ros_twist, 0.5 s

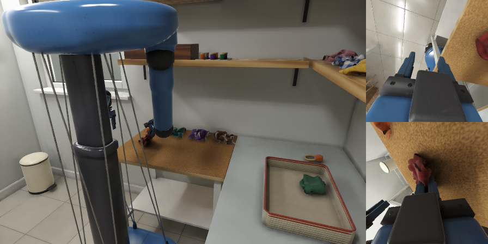R 486 86 843, 12 50 -86, -20 -83 -51, 12. L 416 360 907, 0 0 -100, 10 -99 0, 60. Base. Camera -753 -609 1460, 88 32 -35, 34 -94 -2

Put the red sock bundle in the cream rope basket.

right_twist: {linear: {x: 0.001, y: -0.001, z: 0.005}, angular: {x: 0.03, y: 0.00, z: 0.00}}
right_gripper: {position: 0.006}
left_twist: {linear: {x: 0.000, y: 0.000, z: 0.000}, angular: {x: 0.00, y: 0.00, z: 0.00}}
left_gripper: {position: 0.060}
cmd_vel: {linear: {x: 0.000, y: 0.000}, angular: {z: 0.000}}
